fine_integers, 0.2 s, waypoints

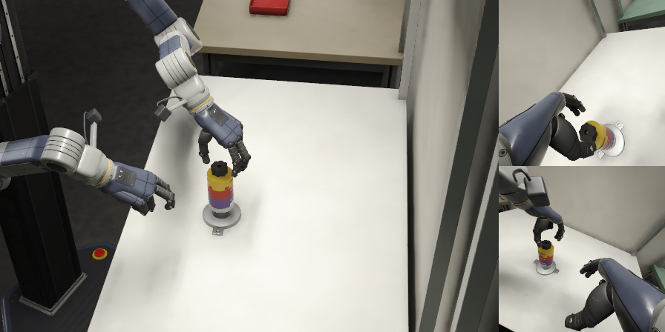R 439 -194 200, -11 31 -95, 94 35 0, 84, tips 15 -2 124, 24 96 125, 7 96 126, -10 40 66, -21 40 59. L 508 2 170, -2 -1 -100, -100 0 2, 59, tips 16 -10 124, 24 -84 125, 6 -84 125, -10 -40 66, -21 -39 60. Base. Camera 1199 -1139 1357, -36 65 -67, 88 47 -1
43888,-19365,20022,-16304,-23469,-2755,8359,1493,-237,12416,2390,9605,12516,651,9640,12552,-968,4037,6596,-2102,3954,5934,50833,181,17035,22006,-22111,-208,5881,1618,-1000,12433,2380,-8380,12526,639,-8383,12501,-1015,-4040,6627,-2142,-3918,5959,0,0,0

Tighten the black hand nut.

43921,-19413,20013,-16250,-23494,-2738,8359,1500,-228,12418,2386,9623,12513,644,9654,12540,-970,4038,6567,-2170,3961,5886,49715,641,16012,22027,-22134,-213,5918,1575,-941,12429,2382,-8329,12523,642,-8390,12499,-1023,-4046,6530,-2115,-3911,5963,17,28,6
